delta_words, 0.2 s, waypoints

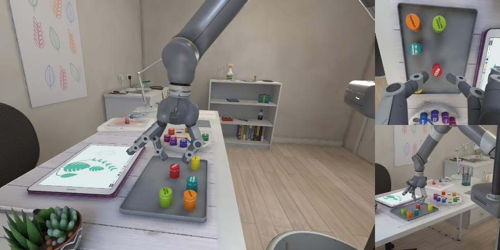R -29 245 488, -5 100 1, -99 -5 12, 42, tips 0 -33 176, 30 122 159, 0 31 178, -30 125 157. Base. Camera 323, 1 30 96, 100 -3 0

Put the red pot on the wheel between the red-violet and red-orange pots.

R down 3 open 1t500500500i500503497m500500500r500500500
